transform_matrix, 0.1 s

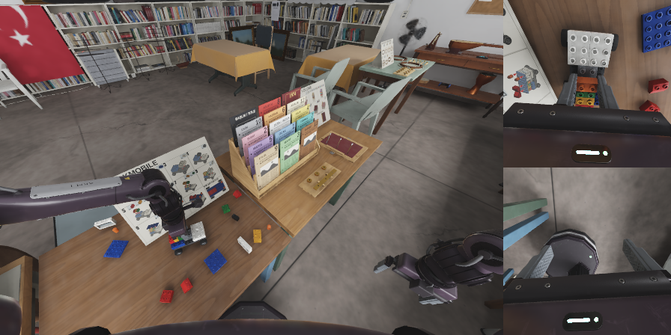R 236 -451 104, -1 0 -100, -63 -77 0, 110. L 409 258 75, 0 0 -100, -92 -38 0, 30. Base. Head 0 46. Camera 135 -1 717, 70 0 -72, 0 -100 0
right matrix: 0.773 -0.634 -0.005 0.236 -0.634 -0.773 0.004 -0.451 -0.007 0.000 -1.000 0.104; gripper: 0.110
left matrix: 0.382 -0.924 0.001 0.409 -0.924 -0.382 0.004 0.258 -0.004 -0.003 -1.000 0.075; gripper: 0.030
base: 0.000 0.000 0.000
head: -0.001 0.798

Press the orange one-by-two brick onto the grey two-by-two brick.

left matrix: 0.382 -0.924 0.001 0.409 -0.924 -0.382 0.005 0.259 -0.004 -0.003 -1.000 0.072; gripper: 0.000
head: 0.001 0.800
